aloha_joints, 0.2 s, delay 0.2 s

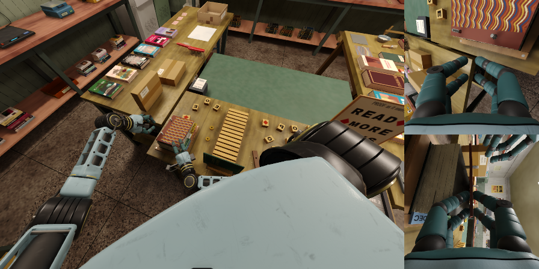R joints -6 12 -53 83 88 59 -70, 443 -77 110, 99 -10 -12, 12 -1 99, 2, tips 18 -9 130, 19 9 131, -19 8 131, -19 -9 131. L joints 41 10 -43 62 -125 59 160, 596 3 148, 27 -54 -80, -63 52 -57, 11, tips 19 13 131, 19 -14 131, -19 -14 131, -19 14 131. Torso joints 916. Base. Head -30 60. Camera 111 -33 739, 43 -25 -87, -50 -87 0
[0.715, 0.173, -0.752, 1.079, -2.179, 1.024, 2.795, 0.10, 0.019, 0.013, 0.131, 0.019, -0.014, 0.131, -0.019, -0.014, 0.131, -0.019, 0.014, 0.131, -0.111, 0.214, -0.922, 1.446, 1.531, 1.022, -1.220, 0.01, 0.018, -0.009, 0.130, 0.019, 0.009, 0.131, -0.019, 0.008, 0.131, -0.019, -0.009, 0.131, 0.916, 0.000, 0.000, 0.000, -0.524, 1.047]

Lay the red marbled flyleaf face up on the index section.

[0.715, 0.173, -0.752, 1.078, -2.179, 1.024, 2.794, 0.10, 0.019, 0.014, 0.131, 0.019, -0.014, 0.131, -0.019, -0.014, 0.131, -0.019, 0.014, 0.131, -0.187, 0.210, -0.816, 1.669, 1.896, 0.920, -1.620, 0.08, 0.018, -0.012, 0.130, 0.019, 0.013, 0.131, -0.019, 0.013, 0.131, -0.019, -0.012, 0.131, 0.916, 0.000, 0.000, 0.000, -0.523, 1.047]
